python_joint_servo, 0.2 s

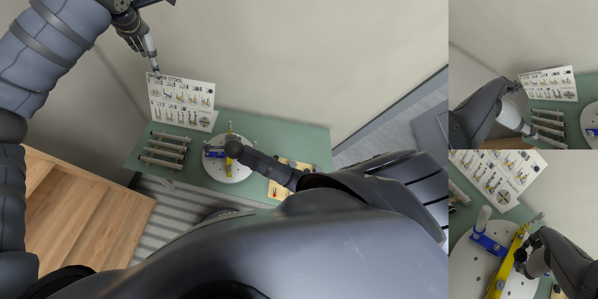R joints 4 24 -39 109 -12 -80 65, 442 -166 143, 0 0 -100, 93 -36 0, 15, tips 15 25 124, 16 66 125, 7 44 63, -10 42 57, -22 41 51. L joints 87 17 -67 91 52 -98 63, 603 24 540, 0 0 -100, -100 0 0, 96, tips 15 12 123, 21 -106 124, 4 -106 125, -13 -107 122, -28 -104 102. Torso joints 845. Base. Head -20 62. Camera 111 -22 819, 44 -16 -88, -34 -94 0
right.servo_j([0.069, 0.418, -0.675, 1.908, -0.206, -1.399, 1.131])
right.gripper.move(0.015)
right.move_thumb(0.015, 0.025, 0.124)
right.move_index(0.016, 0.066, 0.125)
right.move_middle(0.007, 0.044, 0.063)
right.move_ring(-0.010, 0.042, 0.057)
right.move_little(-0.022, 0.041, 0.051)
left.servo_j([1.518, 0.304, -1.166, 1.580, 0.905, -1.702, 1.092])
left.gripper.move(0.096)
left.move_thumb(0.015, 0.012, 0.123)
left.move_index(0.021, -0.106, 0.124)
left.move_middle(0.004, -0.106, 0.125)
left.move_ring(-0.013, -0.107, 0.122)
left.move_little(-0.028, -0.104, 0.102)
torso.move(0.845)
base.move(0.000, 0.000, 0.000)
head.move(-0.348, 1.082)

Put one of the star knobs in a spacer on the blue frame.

right.servo_j([0.146, 0.418, -0.716, 1.855, -0.130, -1.312, 1.013])
right.gripper.move(0.000)
right.move_thumb(0.017, 0.044, 0.118)
right.move_index(0.018, 0.046, 0.119)
right.move_ring(-0.010, 0.042, 0.056)
right.move_little(-0.021, 0.040, 0.052)
head.move(-0.345, 1.081)
